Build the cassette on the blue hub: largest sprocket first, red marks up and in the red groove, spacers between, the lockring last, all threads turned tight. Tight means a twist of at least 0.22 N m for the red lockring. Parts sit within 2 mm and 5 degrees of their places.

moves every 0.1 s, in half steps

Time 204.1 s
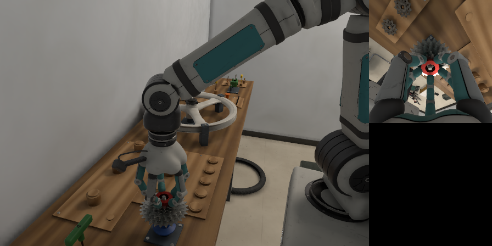C526 R493607373500600500547500588037t500473646i525491645m515521645r484522646l474491646e581493373

R501498501500606500500
R501498501500606500500m497496498r503495497l507503497
R503498500500606500500
R503498500500592500500
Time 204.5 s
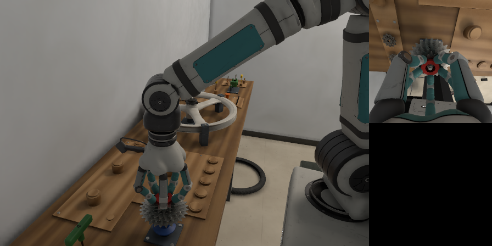C526 R493607373500600500595500531037t500474646i525491645m515521645r484522645l474491646e581493373

R501498501500554500500
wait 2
Rt500503499i494502497m498495498r503495498l506502497
Rt500501500i497501499m499498499r501498499l503501499
Rt500499500i501500500m500501500r500501500l499500500
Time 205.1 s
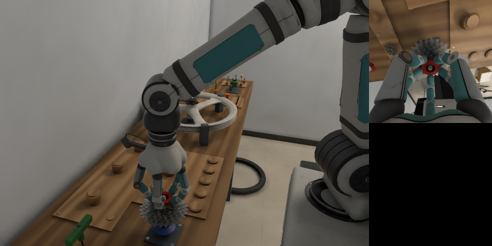C526 R493607373500600500599500517038t500474646i525491645m515521645r484522645l474491646e581493373

R503498500500498500500
Rt500499500i501500500m500501500r499500500l499500500
R501498501500496500500
R501498501500482500500
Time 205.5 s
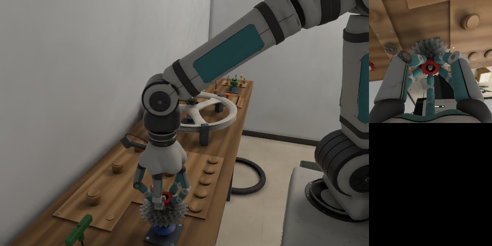C526 R493607373500600500598500518040t500472646i526491646m516523646r483523645l473491646e581493373

R501498501500462500500
R503498500499434501500
R503498500499410501500
R503498503500398500500
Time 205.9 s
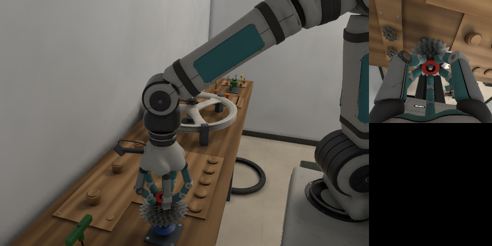C526 R493607373500600500581500559041t500472646i526491646m516523646r482523646l473491646e582493373

R503498503500394500500l501500500
R501498501500394500500r501500500
R501498501500394500500r501499500
R503500500500394500500
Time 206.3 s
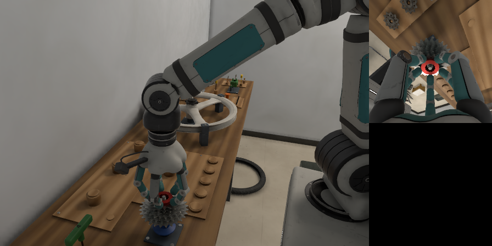C526 R493607373500600500516500599041t500472646i526491646m516523646r483523645l473491646e581493373

R501500501500394500500
R501498501500394500500
R501498501499394501500
R501498501499394501500
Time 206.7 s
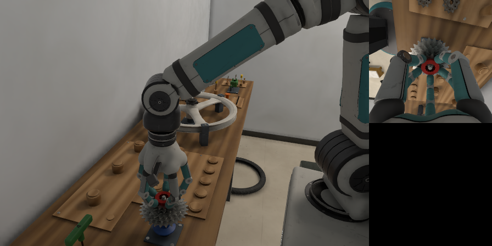C526 R493607373500600500442500582040t500472646i526491646m516523646r483522646l473491646e581493373

R503498503500396500500t500501499
R501498501500396500500
R501500501500394500500m500499500
R501500501500394500500
